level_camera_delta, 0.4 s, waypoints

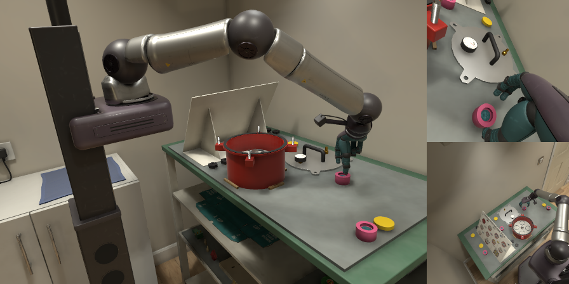R 373 400 837, 0 100 0, 21 0 98, 58, tips 15 10 125, 23 83 126, 6 84 126, -10 40 66, -21 39 60. Base. Camera 471, -3 33 94, 100 8 0

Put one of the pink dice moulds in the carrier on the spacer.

R501508499500500500493t500505500i500495500m500495500r500500500l500500500 B500500500
